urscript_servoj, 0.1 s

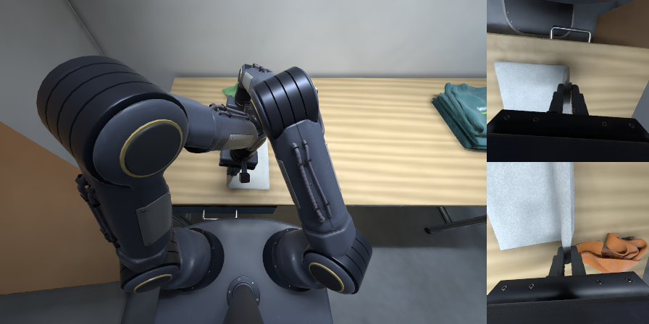R joints -45 60 -42 74 35 61 0, 543 32 915, 0 25 -97, 0 97 25, 10. L joints -64 39 -28 114 -12 52 46, 328 39 919, 0 25 -97, 1 97 25, 12. Torso joints 500. Base. Head 0 60. Camera 39 0 1496, 49 0 -87, 0 -100 0
servoj([-0.7776, 1.0530, -0.7290, 1.2910, 0.6161, 1.0633, 0.0079]) # right
rq_move(232) # right
servoj([-1.1129, 0.6796, -0.4935, 1.9975, -0.2074, 0.9150, 0.8092]) # left
rq_move(226) # left
set_torso([0.500])
set_base([0.000, 0.000, 0.0000])
set_head([0.0013, 1.0523])

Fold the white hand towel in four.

servoj([-0.7056, 0.9999, -0.6859, 1.3528, 0.6479, 1.0260, -0.0901]) # right
rq_move(243) # right
servoj([-1.1544, 0.7757, -0.4788, 1.9126, -0.1986, 0.9909, 0.8636]) # left
rq_move(239) # left
set_torso([0.499])
set_base([0.000, 0.000, -0.0001])
set_head([0.0013, 1.0495])
